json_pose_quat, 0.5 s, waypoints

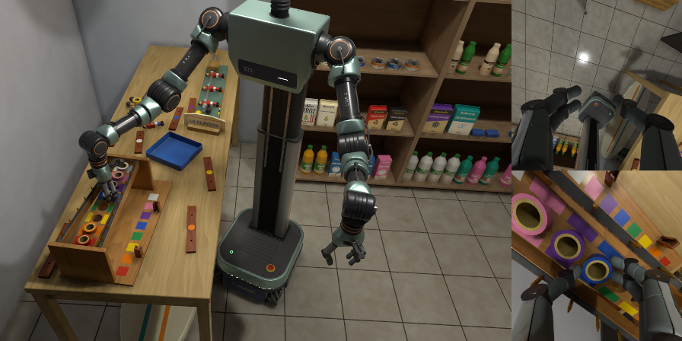R 604 -409 177, 0 0 -100, 46 89 0, 40, tips 0 -30 145, 12 27 146, -12 27 147. L 589 454 291, 0 1 -100, 58 -82 -1, 45, tips 0 31 145, 12 -30 146, -12 -31 147. Base. Camera 1340 463 1260, -69 -27 -67, -41 91 5
{"right": {"position": [0.604, -0.409, 0.177], "rotation": [0.002, 0.234, 0.972, -0.002], "gripper": 0.040, "thumb": [0.000, -0.030, 0.145], "index": [0.012, 0.027, 0.146], "middle": [-0.012, 0.027, 0.147]}, "left": {"position": [0.589, 0.454, 0.291], "rotation": [0.004, -0.953, -0.304, 0.000], "gripper": 0.045, "thumb": [0.000, 0.031, 0.145], "index": [0.012, -0.030, 0.146], "middle": [-0.012, -0.031, 0.147]}, "base": [0.000, 0.000, 0.000]}

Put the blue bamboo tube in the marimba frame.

{"right": {"position": [0.604, -0.407, 0.196], "gripper": 0.045, "thumb": [0.000, -0.031, 0.145], "index": [0.012, 0.031, 0.146], "middle": [-0.012, 0.031, 0.147]}, "left": {"position": [0.589, 0.453, 0.291], "thumb": [0.000, 0.032, 0.145]}}
